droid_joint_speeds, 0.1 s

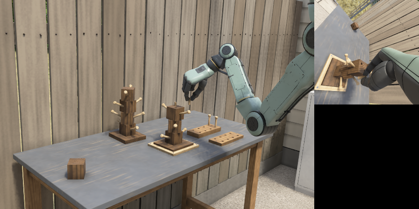R joints 6 28 116 38 -108 -66, 641 65 237, 41 -5 -91, 23 97 5, 0, tips 20 43 149, 22 68 150, 8 54 79, -13 51 70. Torso joints 673. Camera -493 1048 569, 79 -56 -24, -57 -82 4

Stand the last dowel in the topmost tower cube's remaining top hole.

[-0.38, 0.10, -0.14, -0.13, 0.12, 0.05, 1.00, 0.000, 0.000, 0.000, 0.000, 0.000, 0.000, 0.000, 0.000, 0.000, 0.000, 0.000, 0.000, 0.000]
